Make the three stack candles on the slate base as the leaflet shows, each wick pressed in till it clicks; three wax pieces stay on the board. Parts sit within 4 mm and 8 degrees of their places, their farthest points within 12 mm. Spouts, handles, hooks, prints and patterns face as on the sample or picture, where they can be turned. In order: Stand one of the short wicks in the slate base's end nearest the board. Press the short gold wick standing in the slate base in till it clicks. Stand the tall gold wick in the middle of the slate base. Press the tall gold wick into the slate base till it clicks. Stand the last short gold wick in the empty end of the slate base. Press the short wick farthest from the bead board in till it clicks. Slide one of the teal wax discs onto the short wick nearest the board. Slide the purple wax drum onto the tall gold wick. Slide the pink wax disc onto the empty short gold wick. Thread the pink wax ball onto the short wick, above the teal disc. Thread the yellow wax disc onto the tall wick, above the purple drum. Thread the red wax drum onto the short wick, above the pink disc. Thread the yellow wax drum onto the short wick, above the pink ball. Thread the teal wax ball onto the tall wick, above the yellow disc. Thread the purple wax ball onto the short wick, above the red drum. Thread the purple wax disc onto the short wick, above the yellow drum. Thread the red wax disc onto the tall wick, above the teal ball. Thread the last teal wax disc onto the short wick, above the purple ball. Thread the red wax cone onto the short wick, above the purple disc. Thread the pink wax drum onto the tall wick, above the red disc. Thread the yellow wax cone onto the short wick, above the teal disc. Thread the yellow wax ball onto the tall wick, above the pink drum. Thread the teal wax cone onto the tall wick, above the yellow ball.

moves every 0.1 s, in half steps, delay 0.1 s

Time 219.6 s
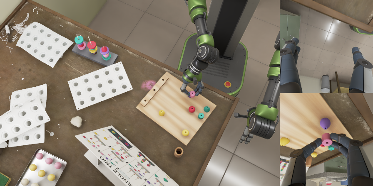C568 R539822379508593465597500522019t500482645i512517647m488518647e547767489 L599817333500600500529500596126t500575645i512426647m488426647e625731392

R373458575499508503500t500508497i500493498
R373458575499508503500i500494498
R371458575500510500500
R372458577501510502500m500492497
R371456575501510502500
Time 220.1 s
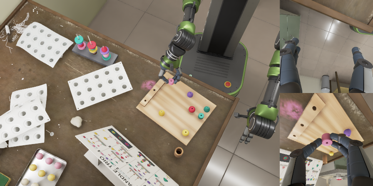C568 R511813395507593464599499516018t500482645i512517646m488518647e550766501 L599817333500600500529500596126t500575645i512426647m488426647e625731392

R373458577501508502500
R373458575501508502500
R373458575501508502500
R371458575499510503500
R372458577501510502500
